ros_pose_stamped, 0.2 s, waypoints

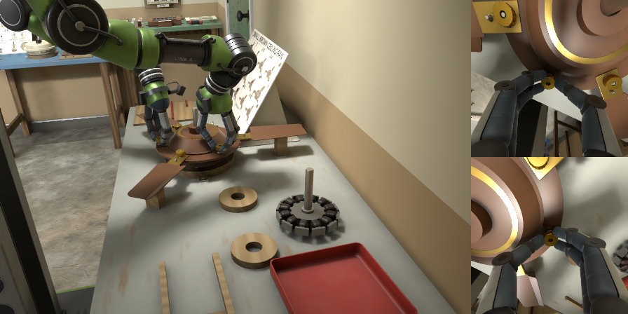R 473 -62 87, 5 -4 -100, 80 -59 6, 12, tips 0 -15 144, 12 14 145, -12 13 146. L 332 32 88, -2 6 -100, 34 -94 -6, 12, tips 0 15 144, 12 -13 146, -12 -14 146. Base. Camera 312 -995 526, 19 87 -45, 97 -23 -4
right_pose: {position: {x: 0.4728, y: -0.0620, z: 0.0866}, orientation: {x: 0.892, y: 0.451, z: 0.012, w: 0.029}}
right_gripper: {position: 0.0119}
right_thumb: {thumb_x: 0.0000, thumb_y: -0.0154, thumb_z: 0.1439}
right_index: {index_x: 0.0115, index_y: 0.0139, index_z: 0.1455}
right_middle: {middle_x: -0.0115, middle_y: 0.0133, middle_z: 0.1460}
left_pose: {position: {x: 0.3323, y: 0.0321, z: 0.0878}, orientation: {x: -0.984, y: -0.175, z: 0.003, w: 0.032}}
left_gripper: {position: 0.0121}
left_thumb: {thumb_x: 0.0000, thumb_y: 0.0155, thumb_z: 0.1445}
left_index: {index_x: 0.0115, index_y: -0.0130, index_z: 0.1457}
left_middle: {middle_x: -0.0115, middle_y: -0.0143, middle_z: 0.1459}
base: {forward: 0.0000, left: 0.0000, turn_left: 0.000}

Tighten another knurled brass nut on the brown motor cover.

right_pose: {position: {x: 0.4741, y: -0.0614, z: 0.0869}, orientation: {x: 0.992, y: 0.121, z: 0.005, w: 0.030}}
right_gripper: {position: 0.0000}
right_thumb: {thumb_x: 0.0000, thumb_y: 0.0032, thumb_z: 0.1353}
right_index: {index_x: 0.0115, index_y: -0.0004, index_z: 0.1395}
right_middle: {middle_x: -0.0115, middle_y: -0.0025, middle_z: 0.1391}
left_pose: {position: {x: 0.3311, y: 0.0313, z: 0.0876}, orientation: {x: -0.987, y: 0.161, z: -0.005, w: 0.025}}
left_gripper: {position: 0.0001}
left_thumb: {thumb_x: 0.0000, thumb_y: -0.0050, thumb_z: 0.1345}
left_index: {index_x: 0.0115, index_y: 0.0005, index_z: 0.1397}
left_middle: {middle_x: -0.0115, middle_y: 0.0006, middle_z: 0.1399}
base: {forward: 0.0002, left: 0.0004, turn_left: 0.001}
